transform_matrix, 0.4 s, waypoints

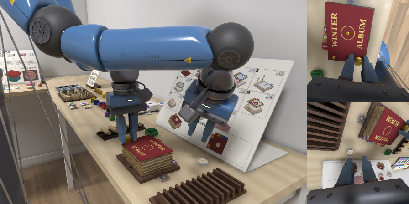R 605 -226 113, -11 49 -86, -88 35 32, 24. L 423 -154 68, 0 0 -100, -86 -51 0, 22. Base. Camera 532 -716 317, -6 96 -26, 100 6 -2
right matrix: -0.459 -0.881 -0.113 0.605 -0.796 0.351 0.494 -0.226 -0.395 0.317 -0.862 0.113; gripper: 0.024
left matrix: 0.510 -0.860 -0.002 0.423 -0.860 -0.510 0.000 -0.154 -0.001 0.002 -1.000 0.068; gripper: 0.022
base: 0.000 0.000 0.000

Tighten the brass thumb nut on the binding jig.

right matrix: -0.459 -0.881 -0.113 0.605 -0.796 0.351 0.493 -0.226 -0.395 0.317 -0.862 0.113
left matrix: -0.267 -0.964 -0.001 0.424 -0.964 0.267 0.002 -0.154 -0.002 0.002 -1.000 0.066; gripper: 0.012
